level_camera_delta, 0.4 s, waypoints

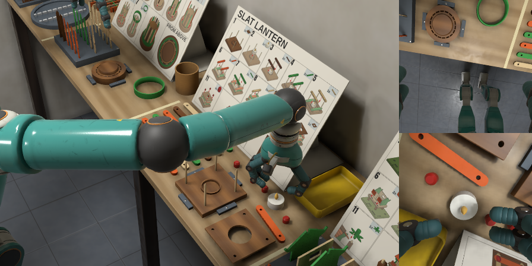R 174 902 889, 0 100 0, -88 -1 47, 47, tips 0 -33 130, 12 32 130, -12 32 130. L -284 690 1327, 0 100 0, 63 0 -77, 126, tips 0 75 145, 12 -74 147, -12 -74 147. Base. Camera 953, 0 64 77, 100 0 0

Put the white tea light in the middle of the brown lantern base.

R502539498500500500501t500500500i500501500m500501500 L500501500
